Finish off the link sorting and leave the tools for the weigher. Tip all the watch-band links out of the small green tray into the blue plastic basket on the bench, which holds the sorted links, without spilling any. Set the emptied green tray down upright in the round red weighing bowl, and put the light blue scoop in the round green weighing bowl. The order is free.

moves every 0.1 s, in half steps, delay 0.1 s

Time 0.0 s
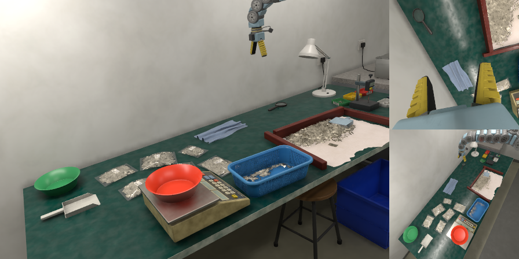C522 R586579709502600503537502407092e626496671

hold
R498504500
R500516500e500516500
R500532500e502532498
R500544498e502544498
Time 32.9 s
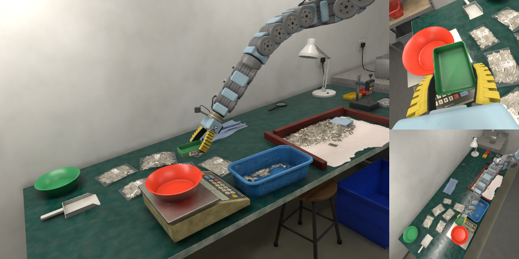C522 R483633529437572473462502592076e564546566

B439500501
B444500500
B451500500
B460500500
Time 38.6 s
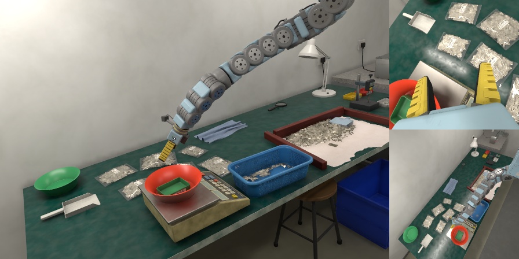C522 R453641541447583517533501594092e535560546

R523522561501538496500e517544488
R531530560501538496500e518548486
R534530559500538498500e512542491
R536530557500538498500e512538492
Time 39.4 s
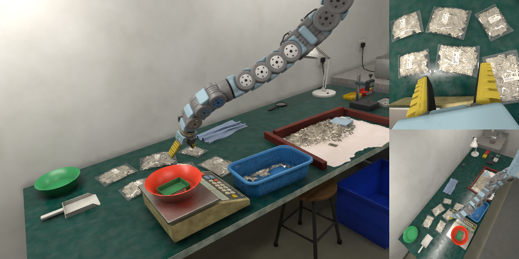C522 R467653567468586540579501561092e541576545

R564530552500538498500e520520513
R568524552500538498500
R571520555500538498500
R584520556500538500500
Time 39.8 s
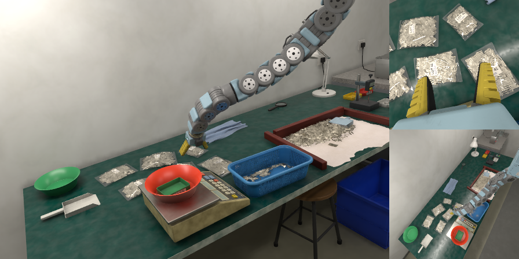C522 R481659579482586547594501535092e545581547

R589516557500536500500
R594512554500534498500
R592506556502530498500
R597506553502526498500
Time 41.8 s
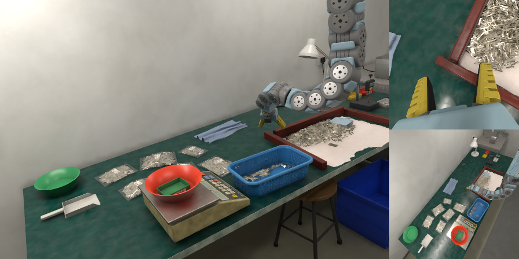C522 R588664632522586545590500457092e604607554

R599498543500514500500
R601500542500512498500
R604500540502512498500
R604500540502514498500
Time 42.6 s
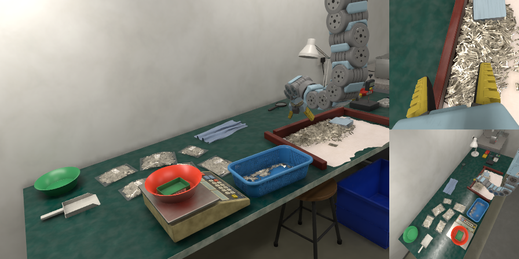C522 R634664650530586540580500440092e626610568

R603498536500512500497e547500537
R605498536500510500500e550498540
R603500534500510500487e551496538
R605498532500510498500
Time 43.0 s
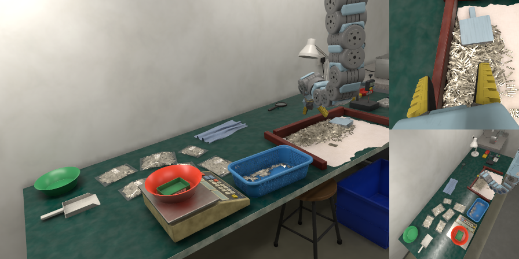C522 R656664659534586538575500433089e636610577

R604496532500510500485
R603496534500508500500
R602496531500508500484
R593496525500508500500
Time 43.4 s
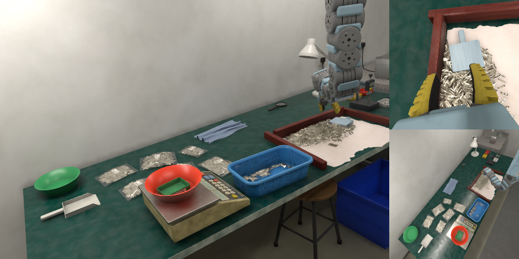C522 R680664666536587535569500428066e649609586

R577496524500506500492
R556498515500504500500
R537498510500504500500
R517500506
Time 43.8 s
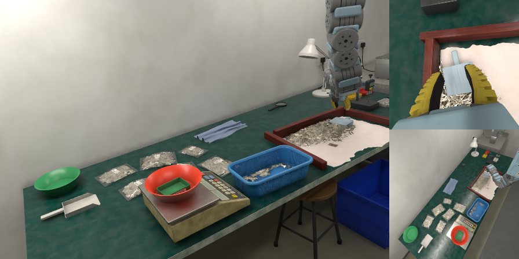C522 R697663671538587533566500425049e660606594

R505500503
Re494502501
hold
R498500500
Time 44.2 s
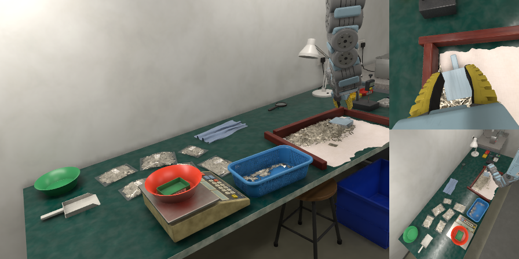C522 R700663672538587532565500424049e661605595

R500502500500500500496
R506518508
R515534514502500500495
R522546519
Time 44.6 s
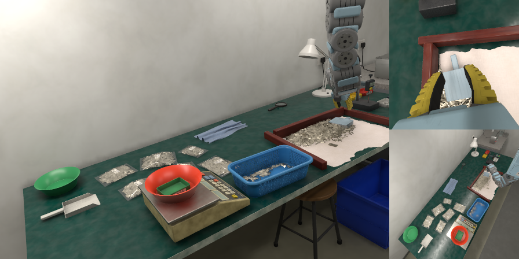C522 R700665672538587532565500424046e661606596

R526558520500500500497
R523550524
R520542519
R514536509
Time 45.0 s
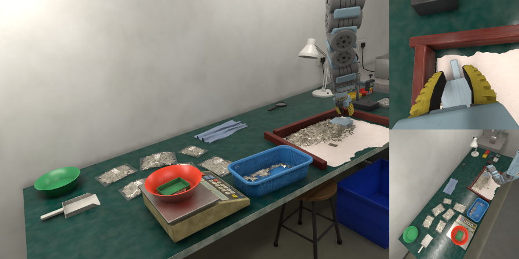C522 R706676677538587532565500424041e663607603

R512528509
R508524508
R507522506
R503512503
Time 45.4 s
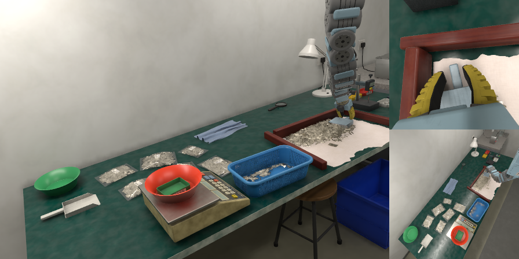C522 R708683679538587533565500424041e665606608

hold
R500500500
hold
hold
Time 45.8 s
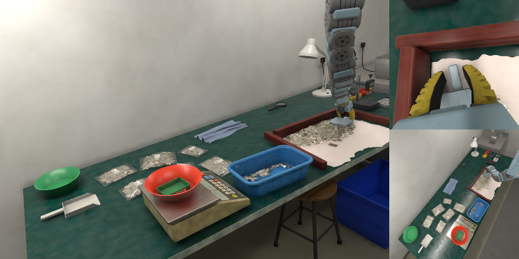C522 R709684679538587533565500424041e665606609

hold
hold
hold
hold
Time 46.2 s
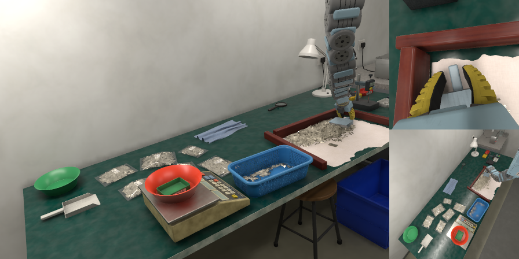C522 R709684680538587533565500424041e665606609

hold
hold
hold
hold
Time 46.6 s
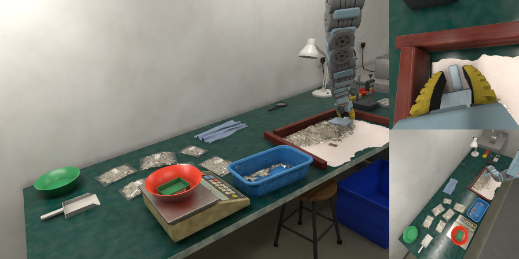C522 R709684680538587533565500424041e665606609

hold
R500500500500500500467
hold
hold
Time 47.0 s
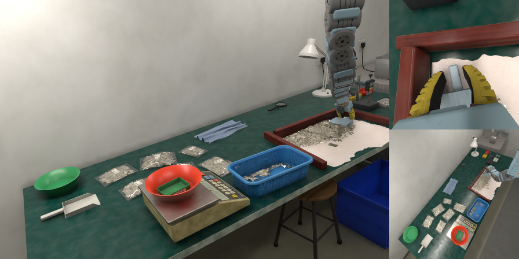C522 R709684680538587533565500424041e665606609

hold
hold
hold
hold
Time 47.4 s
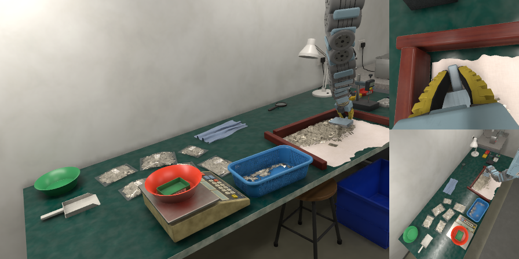C522 R709684680538587533565500424019e665606609

R500502500500502500494
R500500500
R500484500
R500460500
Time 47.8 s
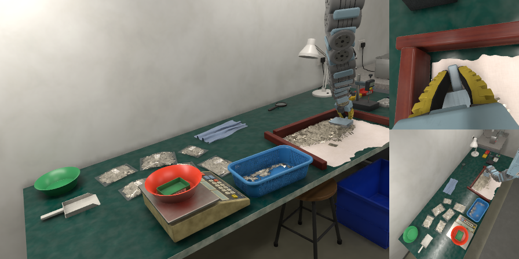C522 R709684680538587532564500424018e665606609

R500440502
R498432502
R490428510
R478426524500498500500
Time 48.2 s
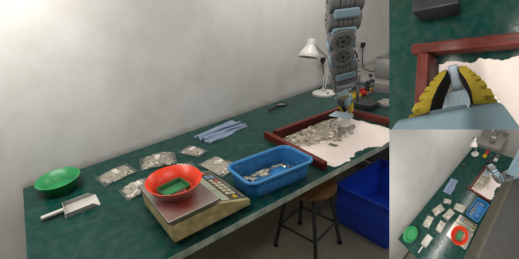C522 R708672680538587533564500424018e665605606

R462426541500494500500
R452426550498494500500
R444428557498494500500
R441428560500492500500
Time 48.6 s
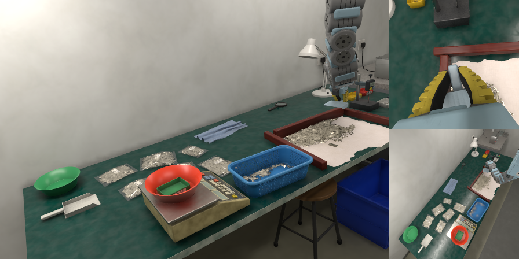C522 R701656687537586534567500426018e662599610

R437432559500492500500
R438436558498492500500
R437436559498492500500
R437436559500492500500
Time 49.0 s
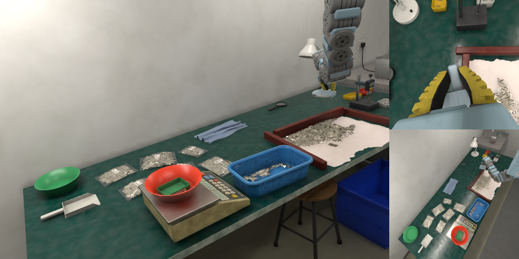C522 R687641700535586536571500430018e655592620

R436438557500490502500
R436438555498490502500
R434436557498490500500
R432438554500492500500
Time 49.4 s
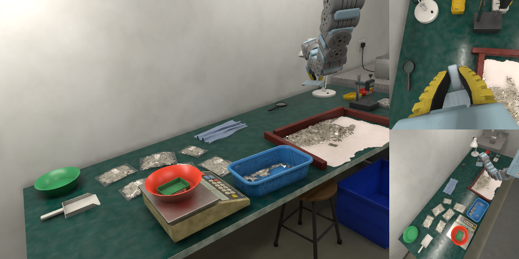C522 R673627713532587538576500435018e647583632

R432436554500492500500
R432434554500490500500
R431436552498490500500
R434438548498490500500
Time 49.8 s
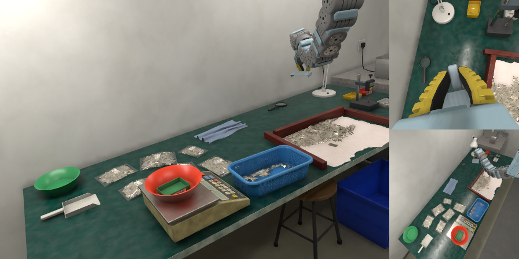C522 R658613725530587540581500441018e638571643

R439442543500490500500
R448448537500492500500
R463464528498494500500
R472472522500496500500
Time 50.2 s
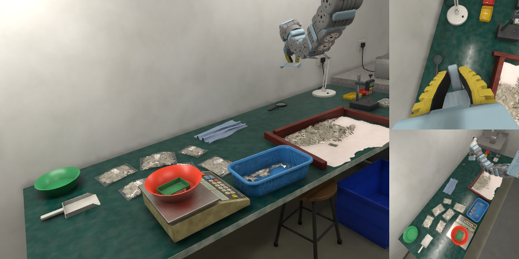C522 R645601734527587541584499446018e629559652

R486486509
R496496501
hold
hold
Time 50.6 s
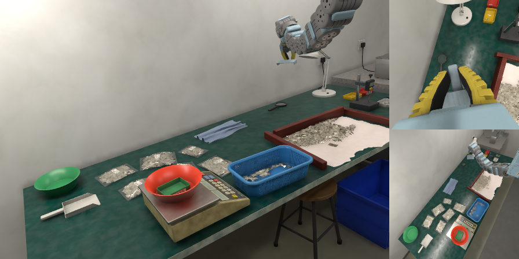C522 R641597737527587542585499448018e626555655

hold
hold
hold
R502500500
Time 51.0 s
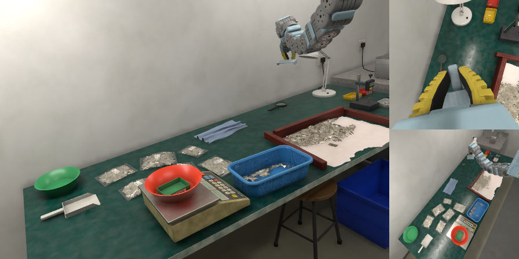C522 R641597737527587542585499448018e626555655

hold
hold
hold
hold
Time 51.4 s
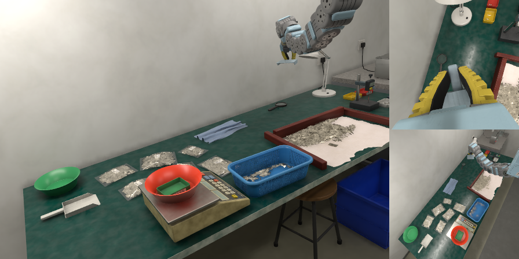C522 R642597737527587542585499448018e626555655

hold
hold
hold
hold
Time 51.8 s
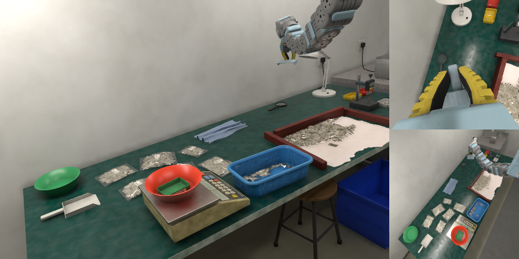C522 R641597737527587542585499448018e626555655

hold
hold
hold
hold
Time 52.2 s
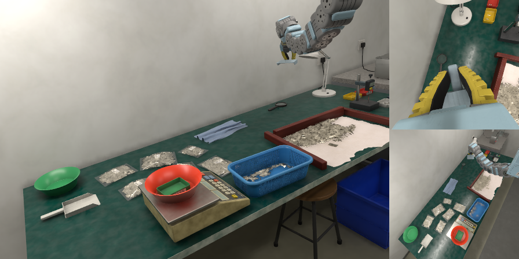C522 R641597737527587542585499448018e626555655

hold
hold
hold
hold
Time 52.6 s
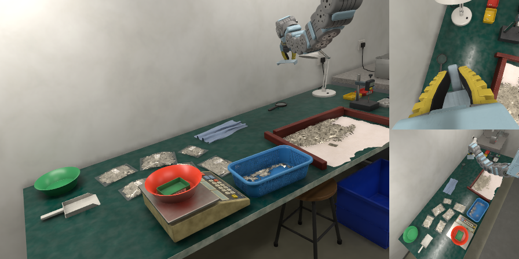C522 R641597737527587542585499448018e626555655

hold
hold
hold
hold
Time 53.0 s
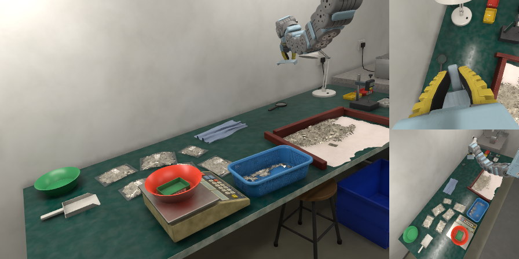C522 R641597737527587542585499448018e626555655

hold
hold
hold
hold
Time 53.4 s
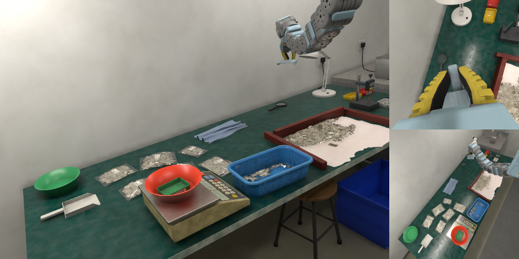C522 R641597737527587542585499448018e626555655

hold
hold
hold
hold
